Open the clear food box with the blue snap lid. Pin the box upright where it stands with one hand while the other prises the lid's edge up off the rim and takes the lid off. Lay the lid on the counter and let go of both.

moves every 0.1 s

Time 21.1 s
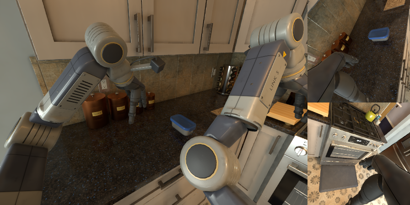C524 R598547333500600504600500497096t515488623i521606624m504606625r487607622l472604602e533553296 L491551348500600500477500403096t515512623i521394624m504394625r487393622l472396602e427552318

R500500498 L500499499t500499500i500501500m500501500r500501500l500501500
Lt502491501m500515500r500510501l500511505
L501499498i501515503m500518501r499518503l498515507
R501499499 Li502518504m499514502r497519502l496516506
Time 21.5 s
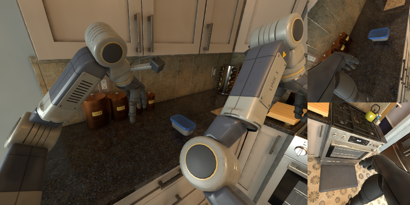C524 R598547333500600504600500497096t515488623i521606624m504606625r487607622l472604602e533553296 L491551348500600500477500403083t517504624i522404626m504409626r487407624l470408608e427552318

Li503519503m499518498r497518501l497517504
Li501519500m500518497r499518499l498517503
Li499518499m500517496r501518498l500517501
Li498518498m501516495r502517496l503516500
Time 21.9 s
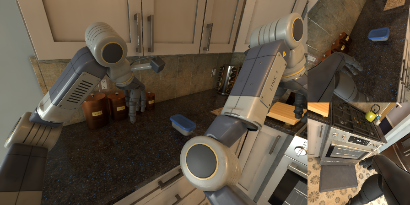C524 R598547333500600504600500497096t515488623i521606624m504606625r487607622l472604602e533553296 L491551348500600500477500403059t517503624i523428627m503430623r485430623l468430612e428552318

Li498518496m501515495r502517495l505515499
Li499517495m501513495r502516494l506514497
Li499517494m500512496r502515493l506514496
Li499515493m500511496r502514492l506513495
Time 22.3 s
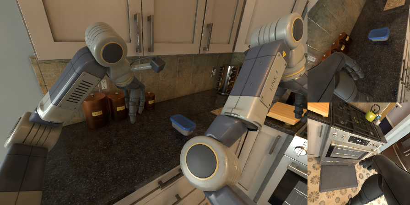C524 R598547333500600504600500497096t515488623i521606624m504606625r487607622l472604602e533553296 L491551348500600500477500403039t517503624i521451621m504447617r488451614l475449608e428552318

Li499511494m501511496r502514491l505512494
Li499506495m501509496r502513490l504509495
Li500504496m500506497r502512489l502506495
Lr501508490l502504496
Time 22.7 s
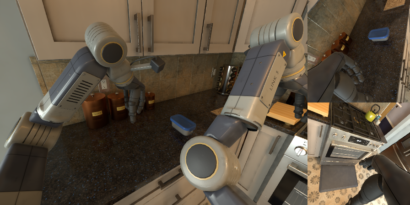C524 R598547333500600504600500497096t515488623i521606624m504606625r487607622l472604602e533553296 L491551348500600500477500403029t517503624i521460614m505458612r491467602l479461601e428552318

L501499497r501505492l502502496
Lr500502494l502502496
Lr500501494l503502496
Lr500501494l502502496
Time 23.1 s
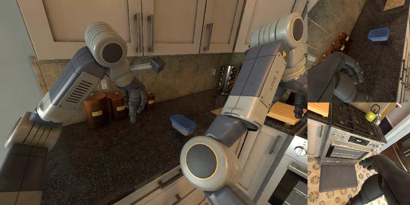C524 R598547333500600504600500497096t515488623i521606624m504606625r487607622l472604602e533553296 L492551347500600500477500403029t517503624i520461614m505459612r491470593l480463596e428552318

Lr500500495l502502496
Rt500498499i501511495m500491500r500494500l497506496 Lr500500495l502502496
Ri502508496m500489500r500491501l497507495 Lr500499495l502502495
Ri503507497m500491500r500491501 Lr500499495l502502495
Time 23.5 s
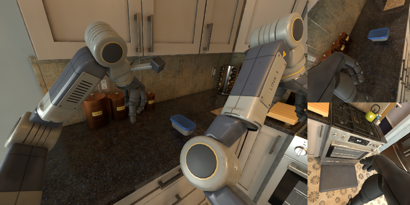C524 R598547333500600504600500497096t515486622i522611622m504597625r487600622l470608600e533553296 L492551347500600500477500403028t517503624i520461614m505459612r491470585l480466591e428552318

Ri502507496m500496500r500492500 Lr500499496l502501495
Rr500494499 Ll502501495
Ri501507496 Ll502501495
Ri501507496 Ll502501495
